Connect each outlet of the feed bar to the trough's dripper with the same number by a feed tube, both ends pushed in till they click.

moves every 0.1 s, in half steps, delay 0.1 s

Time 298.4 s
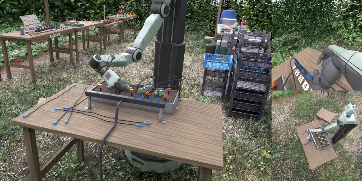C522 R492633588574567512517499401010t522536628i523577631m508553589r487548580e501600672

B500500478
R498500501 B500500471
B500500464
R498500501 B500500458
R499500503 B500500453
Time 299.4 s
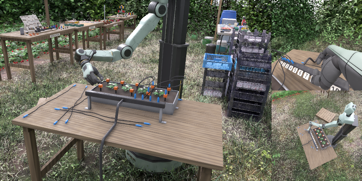C522 R447633617574567488485499401010t522536628i523577631m508553589r487548580e483599693

B500500434
B500500434
B500500435
B500500437
B500500440
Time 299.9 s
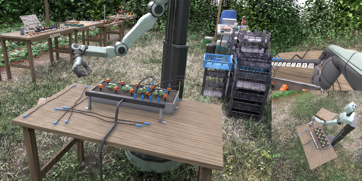C522 R420633650568567470460499408010t522536628i523577631m508553589r487548580e474599714

B500500443
B500500447
B500500452
B500500458
R501500497 B500500464
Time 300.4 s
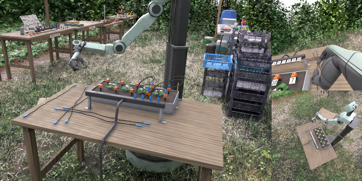C522 R405633680561567456442499418010t522536628i523577631m508553589r487548580e471599733

B500500471
B500500478
B500500485
R501500497 B500500492
B503500502
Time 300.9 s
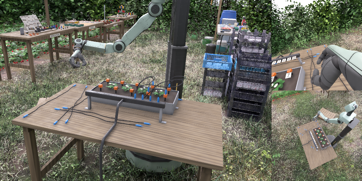C522 R400633694556567451435499424010t522536628i523577631m508553589r487548580e471600742

B510500513
B519500525
R495502498 B529501536
R494504496 B537501546
B542502553
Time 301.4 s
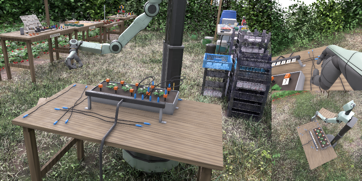C522 R395632680560567456442499419010t522536628i523577631m508553589r487548580e463600735

B546502558
R503498497 B547503559
B547503558
B545502554
B540502547
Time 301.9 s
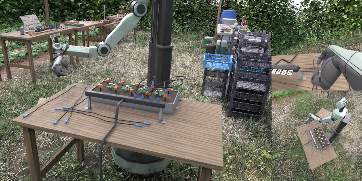C522 R387633640569567471461499408010t522536628i523577631m508553589r487548580e441600710

R501500502 B534502542
B526501532
R503496503 B516501519
R501496504 B507501508
R500496506
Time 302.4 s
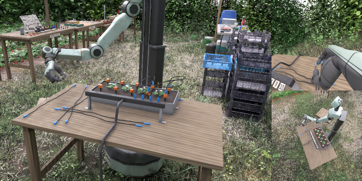C522 R386633618572567480473500404010t522536628i523577631m508553589r487548580e430600692

hold
hold
hold
R492516496504500511500
R485530495508502523500
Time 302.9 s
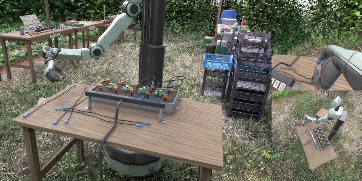C522 R385633618571568480473500404010t522536628i523577631m508553589r487548580e429600692

R480542492509502531500
R475552490511502537500
R469566485513504542500
R467574484512506545500
R468574488512506545500
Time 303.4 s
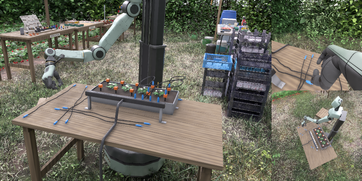C522 R377649616544589486471500404010t522536628i523577631m508553589r487548580e433602690

R473568490511504543500
R478558493508504542500
R486550496507504538500
R493540498505504532500
R497530499505502526500
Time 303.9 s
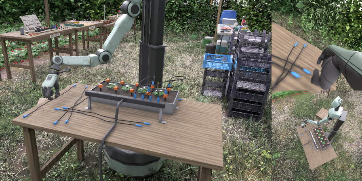C522 R369666614508599493468496405010t522536628i523577631m508553589r487548580e443609690

R500518500503500516500
hold
hold
hold
hold
hold
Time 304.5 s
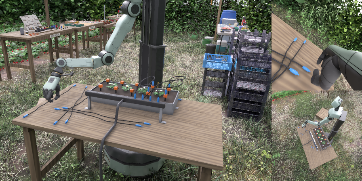C522 R368669614499600495468495406010t522536628i523577631m508553589r487548580e448612690

R502500499
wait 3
R511520496500504500500
R522542490498508501500
R525554487498508501500
R521554488500506500500
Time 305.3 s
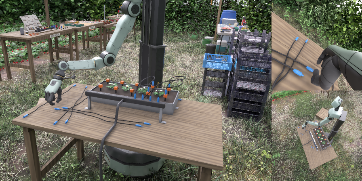C522 R372675612498600495464494407010t522536628i523577631m508553589r487548580e451613691

R514544493500504500500
R504530499
R500518500
R500512500
hold
